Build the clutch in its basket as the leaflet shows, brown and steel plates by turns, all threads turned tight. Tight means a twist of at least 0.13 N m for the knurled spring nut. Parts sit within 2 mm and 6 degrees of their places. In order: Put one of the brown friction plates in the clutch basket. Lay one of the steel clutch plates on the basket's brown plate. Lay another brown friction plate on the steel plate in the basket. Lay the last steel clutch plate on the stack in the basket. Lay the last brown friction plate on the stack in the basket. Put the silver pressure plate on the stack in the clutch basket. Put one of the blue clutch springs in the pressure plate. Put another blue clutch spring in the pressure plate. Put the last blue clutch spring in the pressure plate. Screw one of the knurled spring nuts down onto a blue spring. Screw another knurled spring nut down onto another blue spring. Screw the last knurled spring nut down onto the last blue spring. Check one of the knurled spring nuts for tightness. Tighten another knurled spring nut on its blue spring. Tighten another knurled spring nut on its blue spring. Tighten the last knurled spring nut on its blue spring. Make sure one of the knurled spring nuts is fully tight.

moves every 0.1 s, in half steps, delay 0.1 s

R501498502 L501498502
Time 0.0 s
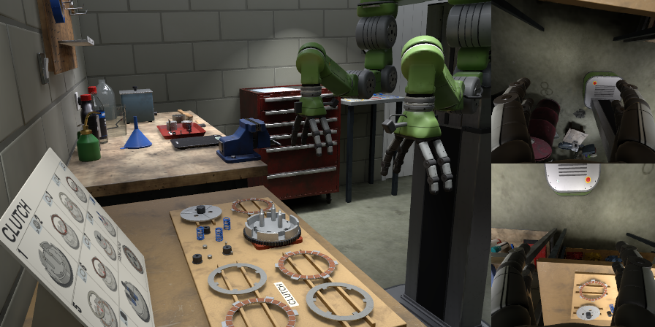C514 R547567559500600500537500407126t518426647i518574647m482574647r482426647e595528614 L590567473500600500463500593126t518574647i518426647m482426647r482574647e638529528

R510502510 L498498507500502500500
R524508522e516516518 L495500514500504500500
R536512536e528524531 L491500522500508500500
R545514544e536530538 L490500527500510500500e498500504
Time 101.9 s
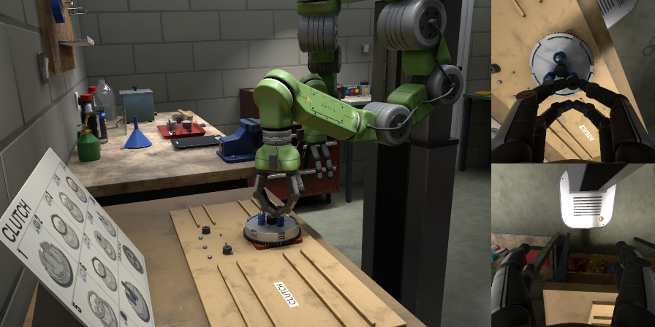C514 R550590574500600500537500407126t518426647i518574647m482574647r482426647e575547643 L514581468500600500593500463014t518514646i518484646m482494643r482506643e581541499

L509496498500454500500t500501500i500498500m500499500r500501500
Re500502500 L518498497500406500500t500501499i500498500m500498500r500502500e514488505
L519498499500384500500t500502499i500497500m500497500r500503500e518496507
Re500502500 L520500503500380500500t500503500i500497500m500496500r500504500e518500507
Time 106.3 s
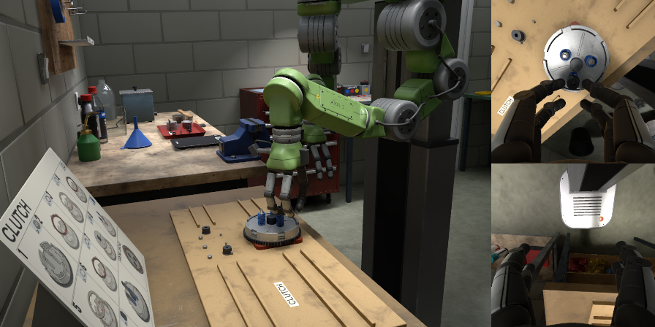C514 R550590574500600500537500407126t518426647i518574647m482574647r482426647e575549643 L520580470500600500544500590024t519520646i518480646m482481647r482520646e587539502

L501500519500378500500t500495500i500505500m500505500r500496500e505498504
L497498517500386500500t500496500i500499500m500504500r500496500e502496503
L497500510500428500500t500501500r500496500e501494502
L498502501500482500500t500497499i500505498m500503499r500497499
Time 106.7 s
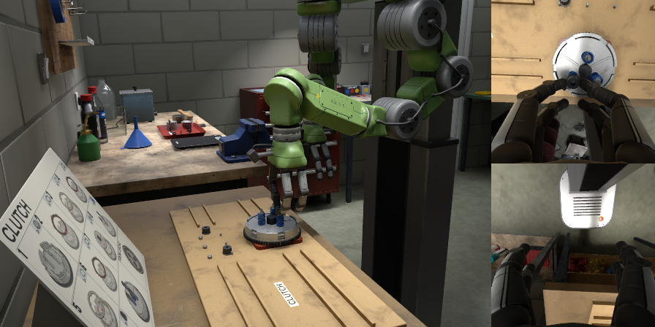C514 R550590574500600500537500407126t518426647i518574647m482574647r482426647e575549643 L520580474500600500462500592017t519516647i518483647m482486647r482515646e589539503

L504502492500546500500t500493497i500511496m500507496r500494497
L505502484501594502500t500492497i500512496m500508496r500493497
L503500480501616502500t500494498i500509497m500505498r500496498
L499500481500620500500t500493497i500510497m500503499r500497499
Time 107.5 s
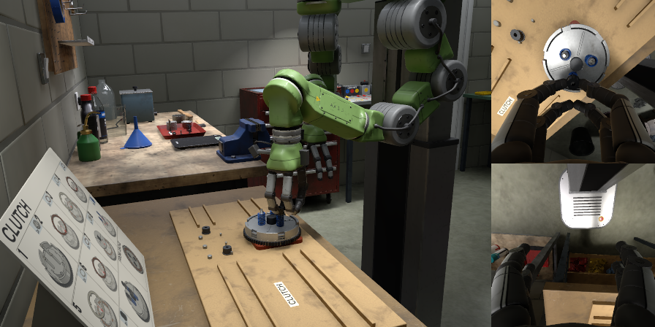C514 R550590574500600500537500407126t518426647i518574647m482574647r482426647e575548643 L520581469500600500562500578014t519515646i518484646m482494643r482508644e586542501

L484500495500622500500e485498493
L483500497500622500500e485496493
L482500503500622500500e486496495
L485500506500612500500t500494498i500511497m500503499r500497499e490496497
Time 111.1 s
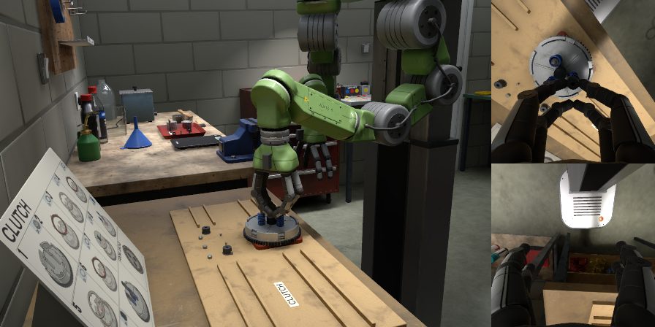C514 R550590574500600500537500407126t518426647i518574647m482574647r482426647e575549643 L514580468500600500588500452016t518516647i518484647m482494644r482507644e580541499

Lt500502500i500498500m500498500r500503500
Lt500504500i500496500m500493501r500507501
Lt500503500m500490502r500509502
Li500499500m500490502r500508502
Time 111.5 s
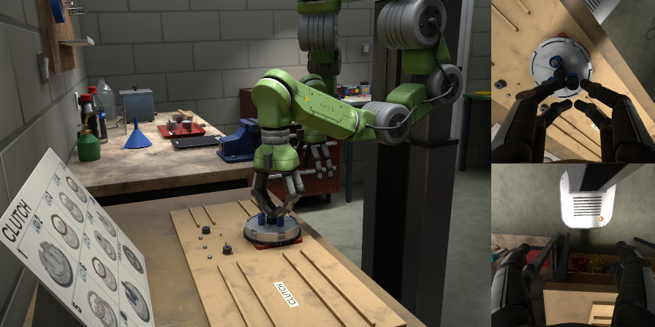C514 R550590574500600500537500407126t518426647i518574647m482574647r482426647e575549643 L514580468500600500588500453021t518518647i518481647m482491645r482511644e581541499

L503500500500492500500m500493501r500506501
L508500497500452500500
L515500497500408500500m500498500
L519500499500384500500e518490507
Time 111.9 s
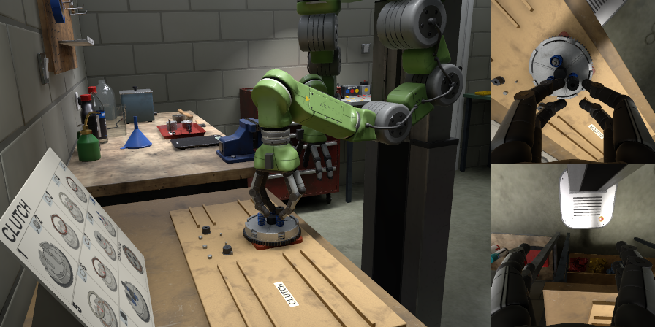C514 R550590574500600500537500407126t518426647i518574647m482574647r482426647e575549643 L515580468500600500594500465024t518520647i518480647m482481646r482519646e581540500

L520500503500380500500m500499500e518502507
L518500504500380500500r500501500e516506508
L516500508500378500500e516506508
L514500512500378500500e514504509
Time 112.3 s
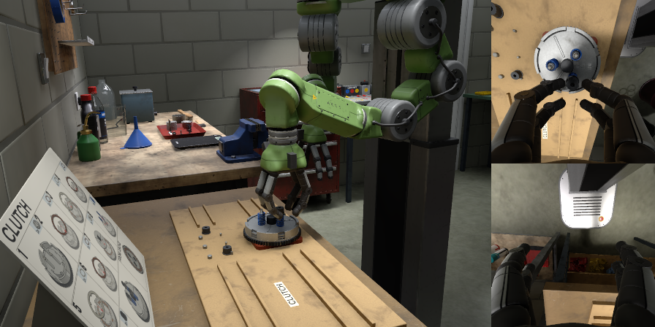C514 R550590574500600500537500407126t518426647i518574647m482574647r482426647e575549643 L518581468500600500589500546024t518520647i518480647m482480646r482520646e585539501

L512500516500380500500t500497500i500504499m500502500r500498500e514500509
L507498517500380500500t500495500i500506499m500504500r500496500e510500507
L504498519500378500500t500495500m500504500e509502506
L501500519500378500500t500495500i500505500m500504500r500496500e505500504
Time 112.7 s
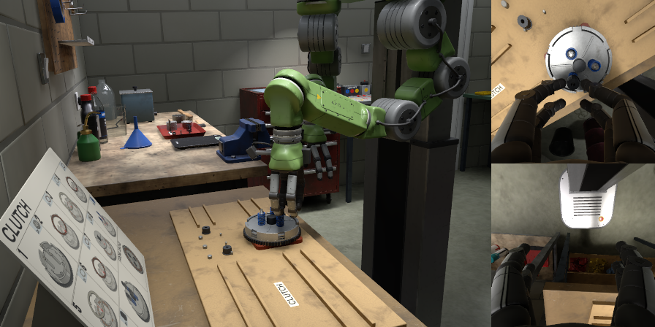C514 R550590574500600500537500407126t518426647i518574647m482574647r482426647e575549643 L520581471500600500524500597019t518518647i518482647m482481646r482519646e588539503

L497500517500386500500t500501500i500499500m500504500r500496500e502494503
L497502510500428500500t500501500m500504501r500496501
L500502503500482500500t500497499i500504499m500501500r500499500
L502502493500546500500t500492497i500509497m500505497r500495497
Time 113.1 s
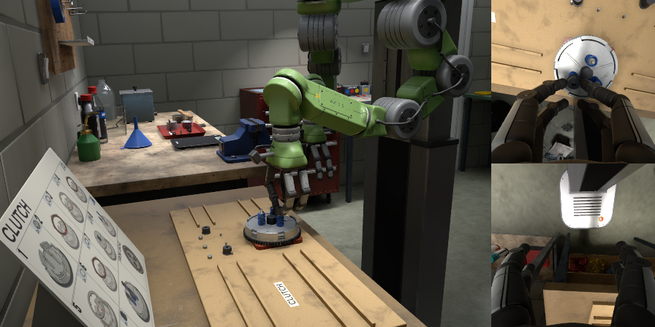C514 R550590574500600500537500407126t518426647i518574647m482574647r482426647e575549643 L520581474500600499452501588018t518517647i518483647m482486647r482514646e589539503

L504500485500594500500t500489496i500514495m500510495r500491495
L503500480500616500500t500489496i500515494m500510495r500490495
L500500480500620500500m500507497
Re500502500 L496500481500622500500r500496499e487502492
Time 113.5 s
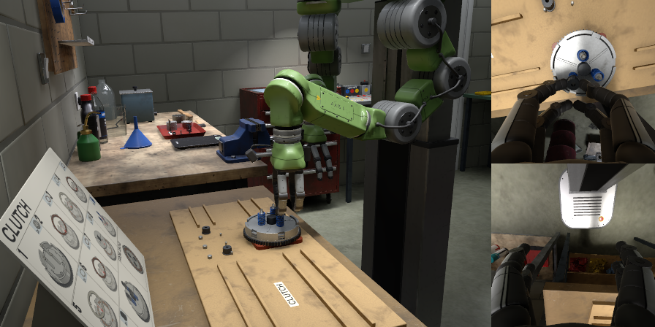C514 R550590574500600500537500407126t518426647i518574647m482574647r482426647e575549643 L521581472500600499503501600014t518515646i518485646m482493643r482507643e588541503

L493500483500622500500r500497499e487496492
Re500504500 L488500487500622500500i500514495e487492492
L486500491500622500500e484496492
Re501494502 L485498493500622500500e484496492
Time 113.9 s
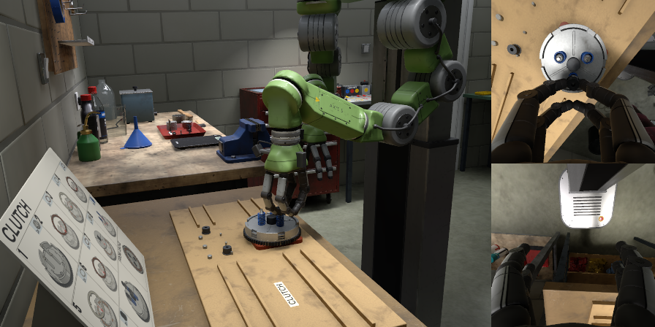C514 R550590574500600500537500407126t518426647i518574647m482574647r482426647e575550643 L519581469500600500578500563014t518515646i518485646m482494643r482507643e585542501

L483500497500620500500e485500493
L481500501500622500500
L484500505500614500500t500493498i500511496m500502499r500498499
L491496504498572501500t500498499i500504499m500501500r500499500
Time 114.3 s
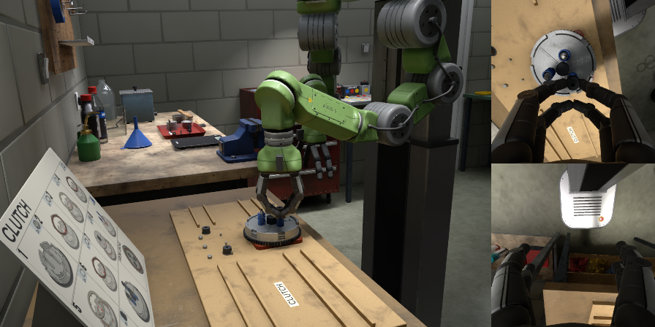C514 R550590574500600500537500407126t518426647i518574647m482574647r482426647e575549643 L515581468500600500598500482014t518514646i518484647m482494643r482507643e581541499

L500496503498518501500t500501500i500499500m500499500r500501500
L509498498500454500500i500498500m500499500
L518498497500406500500t500501500i500498500m500498500r500502500
L522498499500382500500t500502499i500497500m500497500r500503500
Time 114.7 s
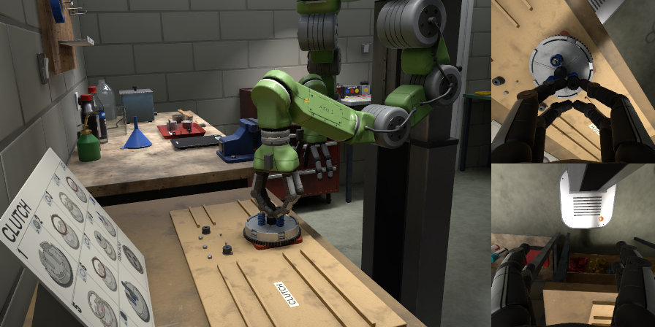C514 R550590574500600500537500407126t518426647i518574647m482574647r482426647e575549643 L514581468500600500593500464017t518516647i518483647m482493643r482508643e581542499

L520498503500378500500t500503499i500496500m500496500r500504500e520488510
Re500504500 L519500506500380500500i500497500e516498508
L516500508500380500500t500502500i500499500m500495501r500505501e516506508
L514500512500380500500m500494502r500506502e516506508
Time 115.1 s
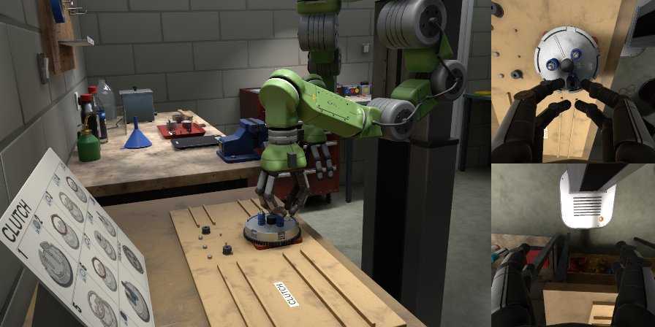C514 R550590574500600500537500407126t518426647i518574647m482574647r482426647e575549643 L518581468500600500589500546024t518519646i518479647m482489643r482511643e585539501

L511500515500380500500t500498500i500504499m500496503r500504503e513504508
L507500517500378500500t500496501i500506500m500499503r500501503e510502507
L504498519500378500500e509500506
L501498519500378500500t500496500i500505500m500504500r500497500e506496505
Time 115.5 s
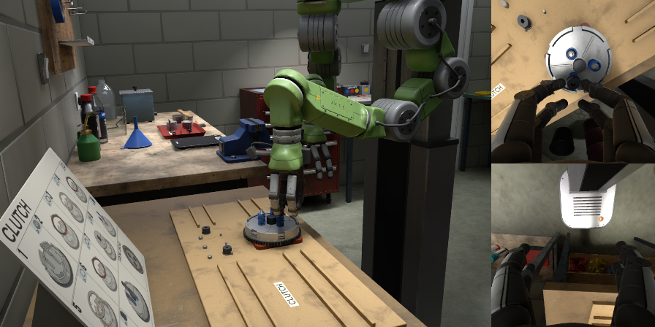C514 R550590574500600500537500407126t518426647i518574647m482574647r482426647e575549643 L521581471500600500523500597020t518518646i518482647m482484646r482516646e587540503

L497500517500386500500t500498499i500503499m500502499r500498499e504496505
L497502510500428500500t500495498i500508497m500506498r500494498
L498502501500482500500t500492497i500512495m500510496r500490496
L502502493501546502500t500492497
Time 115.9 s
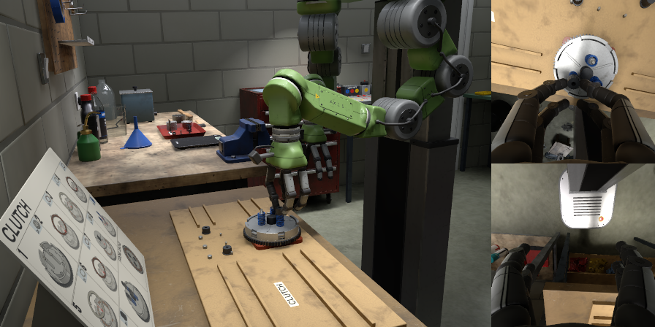C514 R550590574500600500537500407126t518426647i518574647m482574647r482426647e575549643 L520581475500600499452501588016t518516647i518484647m482487646r482513646e588539503

L504500485501594502500t500495498i500506498m500502499r500498499
L503500480500616500500t500496499m500498501r500502501
L499500481499622498500t500495498i500507497m500499500r500501500e490510493
L494500482500622500500t500494498i500508497m500501500r500498500e488504494
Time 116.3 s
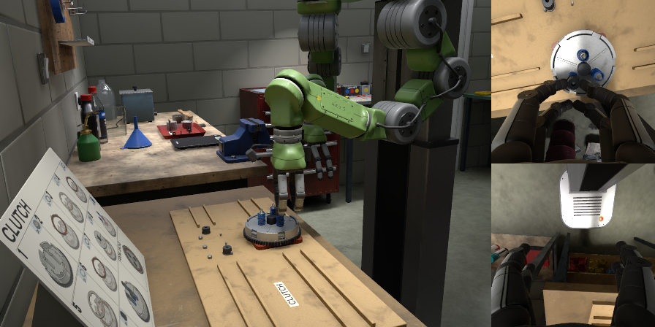C514 R550590574500600500537500407126t518426647i518574647m482574647r482426647e575549643 L521581472500600500503500600015t518516647i518485646m482493644r482508644e588542503

L491500484500622500500t500493497i500510496m500503498r500497498e487500492
L488500487500622500500t500492497i500511496m500504498r500496498e487498492
L486500491500622500500i500513495m500505498r500495498e485496493
L485500493500620500500e485498493
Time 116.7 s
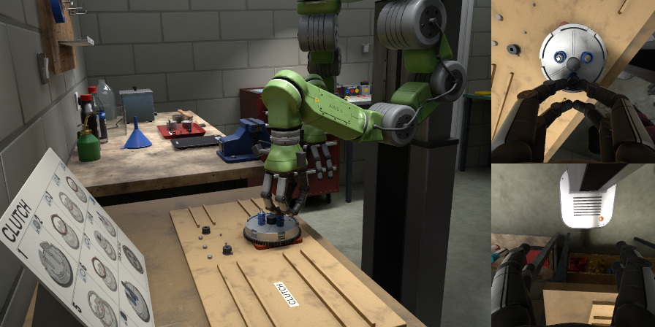C514 R550590574500600500537500407126t518426647i518574647m482574647r482426647e575549643 L519581469500600500578500563014t518515646i518484646m482493643r482507643e585542501

Re500502500 L483500497500620500500e486494495
L482500503500622500500e486496495
L485500506500614500500t500494498i500510497m500503499r500497499e489498498
L492498506498572501500t500498499i500503499m500501499r500499499e494500499
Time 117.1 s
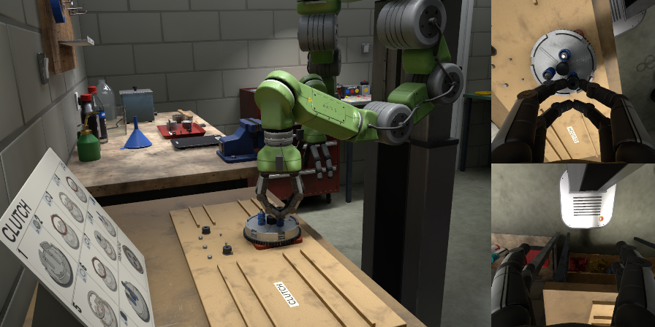C514 R550590574500600500537500407126t518426647i518574647m482574647r482426647e575550643 L515581468500600500598500482014t518515646i518485646m482494643r482506643e582541500

L498496504t500501500i500499500m500499500r500501500e500498500
L504496502500502500500t500501500i500499500m500499500
L503498500t500502500i500498500m500498500r500502500
Lt500502500i500498500m500497500r500503500
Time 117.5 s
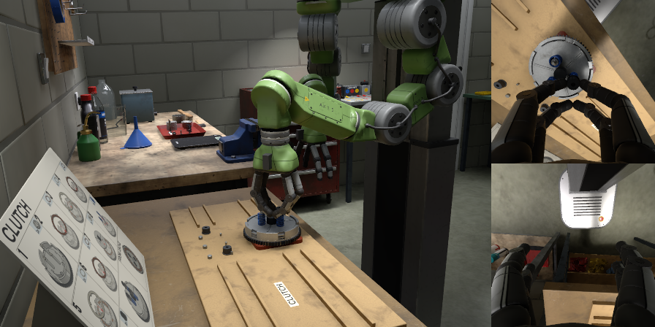C514 R550590574500600500537500407126t518426647i518574647m482574647r482426647e575550643 L514581468500600500588500453017t518516646i518483647m482493644r482508644e581540499

Lt500503500i500497500m500496500r500504500
Lm500494501r500506501
L503498500500492500500i500499500m500493502r500507502
L509498498500452500500m500493502r500507502
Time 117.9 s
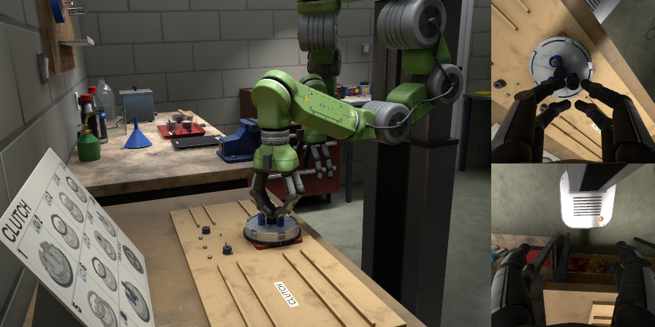C514 R550590574500600500537500407126t518426647i518574647m482574647r482426647e575550643 L514581468500600500588500453023t518519646i518480647m482489644r482511644e581540499

L515500497500408500500m500494502r500506502e514492505
L519500499500384500500t500501500e516498505
L518500501500380500500m500497501r500503501e516502508
Re500502500 L519498506500380500500e518498507
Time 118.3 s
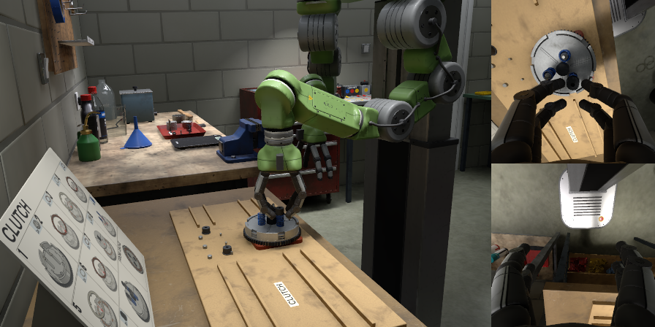C514 R550590574500600500537500407126t518426647i518574647m482574647r482426647e575550643 L516581468500600500600500505024t518520646i518480647m482482646r482518646e583539500

L517500510500380500500e517500510
L514500512500380500500e516502508
L511500515500380500500t500498500i500503500m500503500r500498500e513502508
L507498517500378500500t500495500i500505500m500505500r500495500e510502507
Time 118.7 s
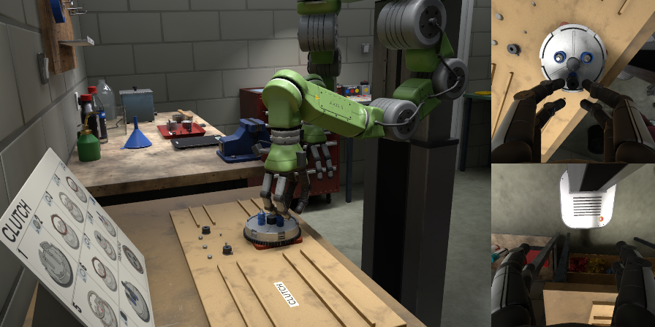C514 R550590574500600500537500407126t518426647i518574647m482574647r482426647e575550643 L520581469500600500562500578024t518520646i518480647m482480647r482520646e586539502

L504500519500378500500i500505500e509502506
L501500519500378500500t500495500i500505500m500505500r500495500e506500505
L497500517500388500500t501500500i500501500m500502500r500498500e502496503
L497500510500430500500t500497498i500506497m500505498r500496498
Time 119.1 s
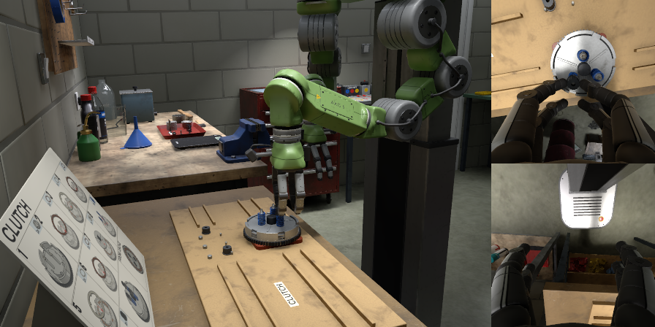C514 R550590574500600500537500407126t518426647i518574647m482574647r482426647e575550643 L521581473500600500481500598017t518516647i518483647m482485647r482515646e588539503

L498502501500482500500t500493497i500511495m500509496r500492496
L502502493500544500500t500490496i500514494m500511495r500489495
L505500486500592500500t500492497i500511496m500506497r500493497
L504500482500616500500t500494498i500509497m500501500r500499500
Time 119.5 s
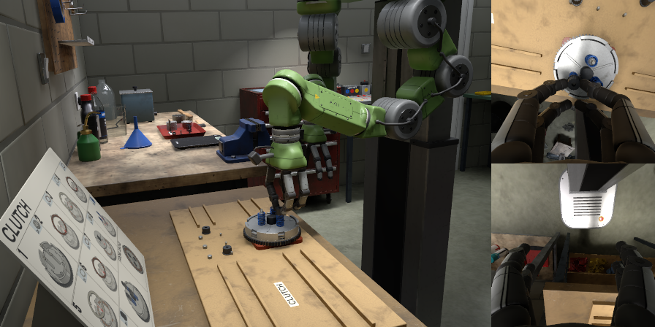C514 R550590574500600500537500407126t518426647i518574647m482574647r482426647e575550643 L520581474500600499463501593015t518516646i518485646m482493643r482508643e588539503

L499500481500622500500t500493498i500511497m500501500r500498500
Re500502500 L494500482500622500500t500492497i500512496m500503499r500497499e487502492
L491500484500622500500i500513495m500504498r500496498e487494492
L489500485500622500500e487494492
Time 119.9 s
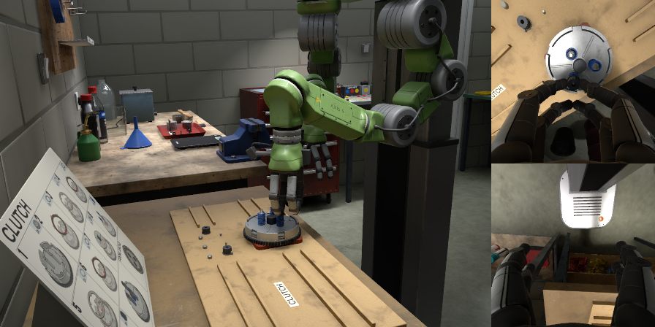C514 R550590574500600500537500407126t518426647i518574647m482574647r482426647e575550643 L520581470500600500545501589014t519515646i518485646m482493643r482507643e586542502

L486500491500622500500e484498492
Re500502500 L485500493500620500500r500497499e484496492
L483500497500622500500e485496493
L484500502500622500500e486496495
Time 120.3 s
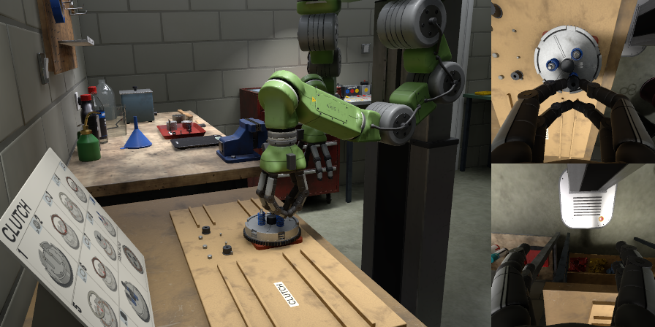C514 R550590574500600500537500407126t518426647i518574647m482574647r482426647e575550643 L517581468500600500597500525014t519515646i518485646m482494643r482507643e583541500

L485500506500614500500t500494498i500510497m500503499r500498499e488500497
L491498504500572500500t500498499i500503499m500501500r500499500
L501496502498518501500t500501500i500499500m500499500r500501500
L510496497498454501500t500501500i500499500m500499500
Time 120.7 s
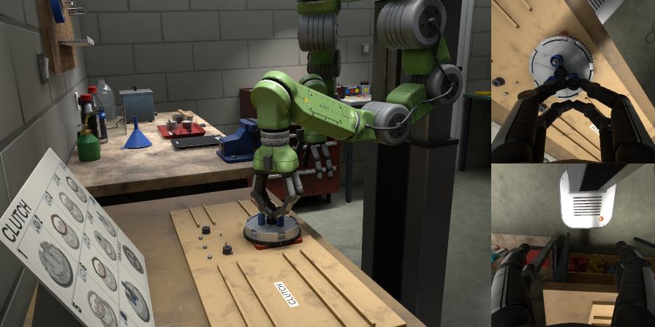C514 R550590574500600500537500407126t518426647i518574647m482574647r482426647e575550643 L514581468500600500588500453015t519515646i518485647m482494643r482507643e580541499

L516498495500408500500t500502500i500498500m500498500r500502500
L519498499500384500500t500502500i500498500m500497500r500503500e515488507
L520500503500378500500t500503500i500498500m500497500r500503500e515500507
L519500506500378500500t500501500e515506507
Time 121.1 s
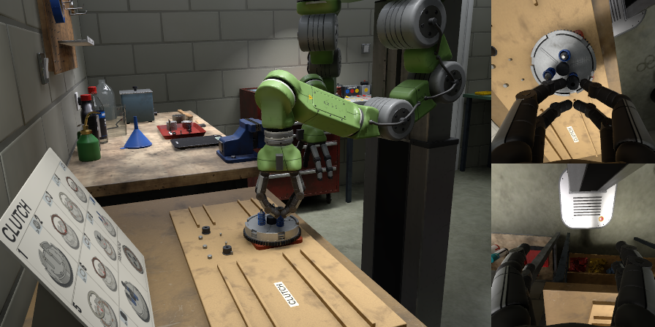C514 R550590574500600500537500407126t518426647i518574647m482574647r482426647e575550643 L516581468500600500600500504020t519518646i518482647m482492643r482509643e583538500

L516500508500380500500t500501500m500494502r500506502e516504508
L514498512500380500500m500492502r500507502e513502508
L512498516500378500500t499498500i500504500m500497503r500504503e514500509
L509500518500378500500t499496501i500506500m500501502r500499502e512502506
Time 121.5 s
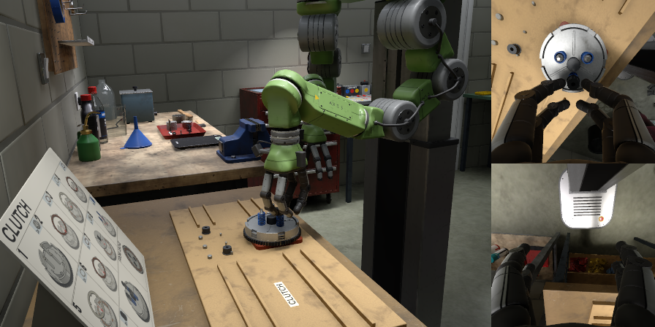C514 R550590574500600500537500407126t518426647i518574647m482574647r482426647e575550643 L520581469500600500562500578022t519519646i518481647m482486645r482514645e586539502

L504500519500378500500t500496500m500502501r500498501e509502506
L500500517500380500500t500495500i500501499m500503500r500496500e505500504
L496500515500388500500t500498499i500505498m500503499r500498499e505494504
L497500510500428500500t500495498i500510496m500507497r500493497
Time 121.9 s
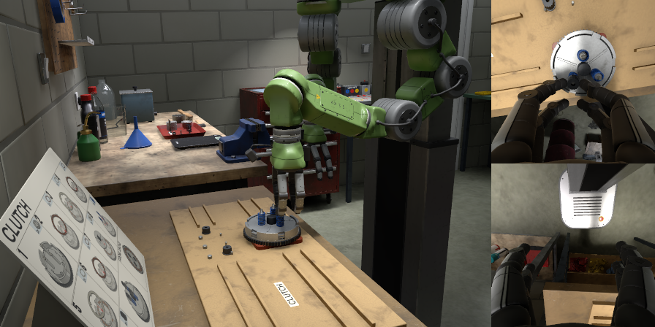C514 R550590574500600500537500407126t518426647i518574647m482574647r482426647e575550643 L521581473500600500481500598016t518516647i518483647m482486646r482514646e588539503

L500502503500480500500t500491496i500515494m500511495r500490495
L504502492500546500500t500490496m500510496r500490496
L504500485501594502500i500514495m500507497
L501500482501616502500i500513496m500504499r500496499
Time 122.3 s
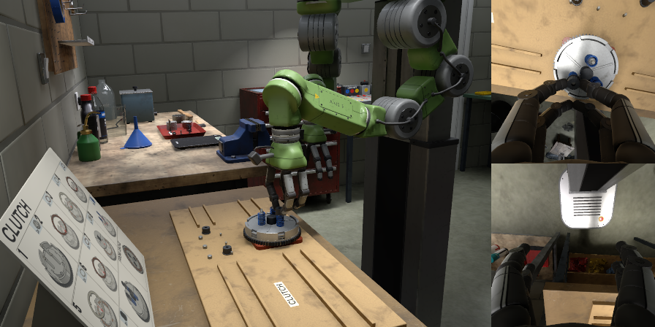C514 R550590574500600500537500407126t518426647i518574647m482574647r482426647e575550643 L520581474500600499463501593014t518516646i518485646m482494643r482507643e588539503

L499500481500620500500
Re500502500 L497500482499622498500i500513495m500505498r500495498e487506492
L493500483499622498500i500514495e487496492
L489500485500622500500e487496492
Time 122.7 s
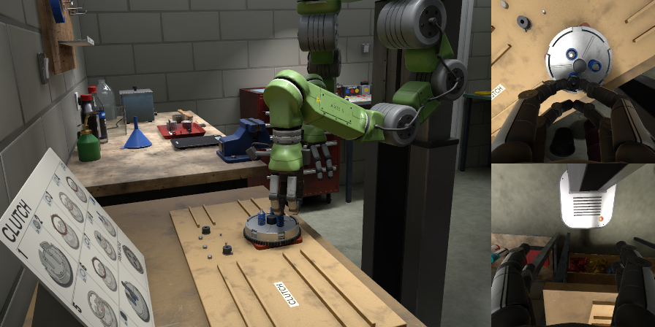C514 R550590574500600500537500407126t518426647i518574647m482574647r482426647e575550643 L520581470500600500544500590014t519515646i518485647m482494644r482507644e586542502

L487500489500622500500e487496492
Re500502500 L485500493500622500500e485496493
L482500499500622500500e485498493
L482500503500622500500e486500495
